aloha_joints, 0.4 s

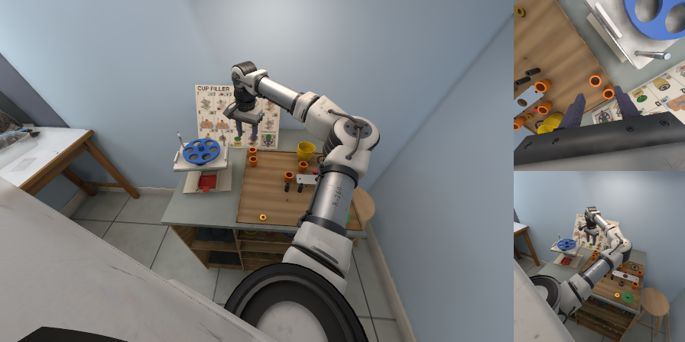R joints 10 102 -86 80 -79 96 -107, 740 301 987, 0 0 -100, 3 100 0, 53. Torso joints 610. Base. Camera 242 33 1400, 61 28 -74, 41 -91 0
[0.174, 1.774, -1.499, 1.400, -1.379, 1.673, -1.873, 0.48, 0.610, 0.000, 0.000, 0.000]

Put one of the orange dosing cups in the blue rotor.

[0.211, 1.673, -1.584, 1.425, -1.468, 1.570, -1.902, 0.48, 0.610, 0.000, 0.000, 0.000]
